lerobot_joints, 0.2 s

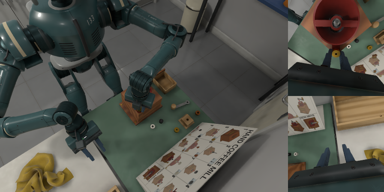R joints 67 45 -61 113 -128 87 53, 533 -177 143, 56 6 -83, 10 -99 0, 40. L joints 89 23 -82 92 -91 97 -166, 469 63 141, 0 0 -100, 82 57 0, 24. Torso joints 338. Base. Camera 731 -138 849, -37 31 -87, 58 81 4
{"right_j1.pos": 66.9, "right_j2.pos": 45.0, "right_j3.pos": -61.1, "right_j4.pos": 113.3, "right_j5.pos": -128.5, "right_j6.pos": 87.1, "right_j7.pos": 53.0, "right_grip.pos": 37, "left_j1.pos": 89.0, "left_j2.pos": 23.4, "left_j3.pos": -82.1, "left_j4.pos": 92.4, "left_j5.pos": -90.8, "left_j6.pos": 97.3, "left_j7.pos": -166.4, "left_grip.pos": 22, "t1.pos": 337.7, "forward.pos": 0.0, "left.pos": 0.0, "turn_left.pos": 0.0}

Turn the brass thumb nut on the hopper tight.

{"right_j1.pos": 66.9, "right_j2.pos": 45.0, "right_j3.pos": -61.1, "right_j4.pos": 113.3, "right_j5.pos": -128.5, "right_j6.pos": 87.1, "right_j7.pos": 53.0, "right_grip.pos": 37, "left_j1.pos": 88.8, "left_j2.pos": 23.5, "left_j3.pos": -82.0, "left_j4.pos": 92.5, "left_j5.pos": -91.0, "left_j6.pos": 97.5, "left_j7.pos": -141.3, "left_grip.pos": 36, "t1.pos": 337.7, "forward.pos": -0.2, "left.pos": 0.1, "turn_left.pos": 0.0}
